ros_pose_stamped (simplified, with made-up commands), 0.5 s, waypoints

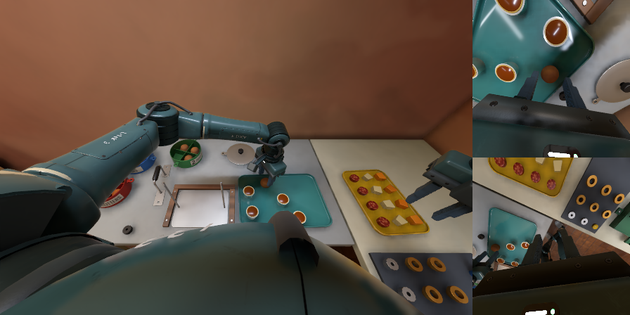R 355 -338 236, 1 0 -100, -59 -80 -1, 37. L 460 4 63, 0 1 -100, 74 67 1, 49. Base. Head 16 49. Camera 105 20 563, 64 18 -75, 27 -96 0
right_pose: {position: {x: 0.3554, y: -0.3375, z: 0.2361}, orientation: {x: -0.950, y: 0.313, z: -0.002, w: 0.002}}
right_gripper: {position: 0.0370}
left_pose: {position: {x: 0.4605, y: 0.0036, z: 0.0629}, orientation: {x: 0.406, y: 0.914, z: 0.004, w: 0.001}}
left_gripper: {position: 0.0490}
base: {forward: 0.0000, left: 0.0000, turn_left: 0.000}
head: {pan: 0.271, tilt: 0.851}

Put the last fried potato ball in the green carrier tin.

right_pose: {position: {x: 0.3554, y: -0.3373, z: 0.2363}, orientation: {x: -0.950, y: 0.313, z: -0.002, w: 0.002}}
left_pose: {position: {x: 0.4590, y: 0.0025, z: 0.0318}, orientation: {x: 0.406, y: 0.914, z: -0.003, w: 0.001}}
base: {forward: 0.0000, left: 0.0001, turn_left: 0.000}
